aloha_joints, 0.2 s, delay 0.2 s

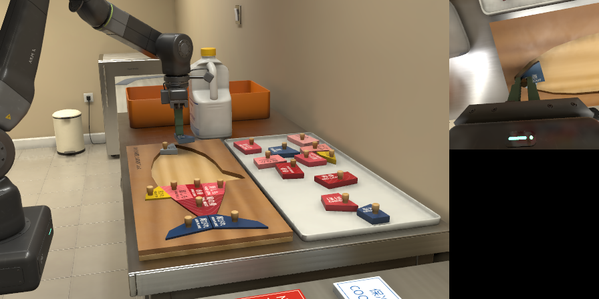R joints -38 37 80 0 63 41, 508 268 72, 0 0 -100, -4 -100 0, 12. Torso joints 450. Base. Camera 372 -1033 417, 19 94 -30, 98 -20 -2
[-0.663, 0.645, 1.396, 0.001, 1.101, 0.707, 0.11, 0.450, 0.000, 0.000, 0.000]

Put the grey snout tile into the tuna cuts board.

[-0.663, 0.660, 1.408, 0.005, 1.072, 0.706, 0.00, 0.450, 0.000, 0.000, 0.000]
